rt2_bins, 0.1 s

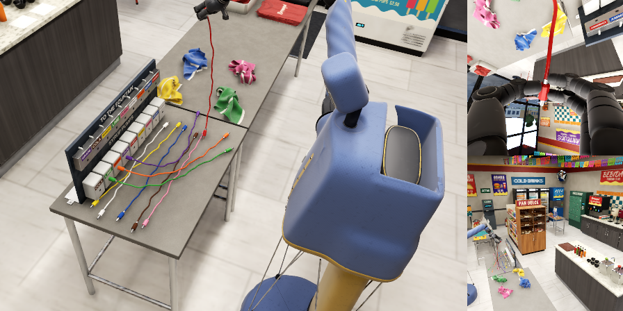R 768 -667 596, 55 -42 -73, 60 80 0, 8, tips 0 -17 157, 15 13 159, -15 14 160. Base. Camera 151 1082 1547, 16 -69 -71, -95 -30 8

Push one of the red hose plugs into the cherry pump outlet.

0 126 150 144 125 127 135 255 128 128 128 128 128 128 128 128 128 128 128 128
